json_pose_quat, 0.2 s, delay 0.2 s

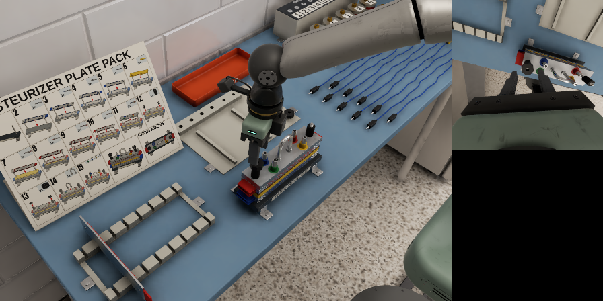R 476 319 1049, 0 0 -100, 35 -94 0, 44. Base. Camera 95 825 1724, 47 -50 -73, -70 -71 4
{"arm": {"position": [0.476, 0.319, 1.049], "rotation": [0.002, 0.984, 0.180, -0.001], "gripper": 0.044}, "base": [0.000, 0.000, 0.000]}

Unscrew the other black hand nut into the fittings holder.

{"arm": {"position": [0.475, 0.318, 1.017], "rotation": [0.000, 0.981, 0.192, 0.001]}}
